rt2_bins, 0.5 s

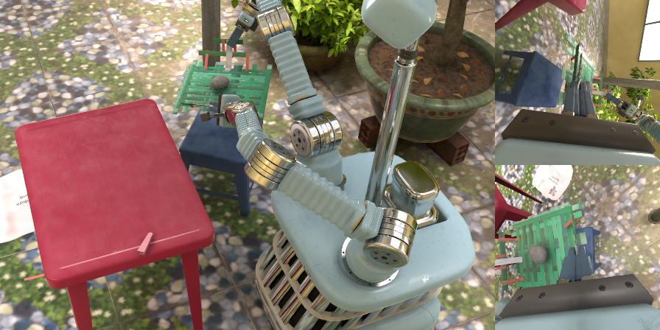R 91 -792 556, 52 -2 -85, -47 -84 -27, 4. L 261 -495 545, 10 -88 -46, -27 -47 84, 4. Camera 800 1007 1832, -29 -66 -69, -93 38 3

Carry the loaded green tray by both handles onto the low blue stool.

0 123 130 37 127 129 122 252 130 124 37 127 129 121 255
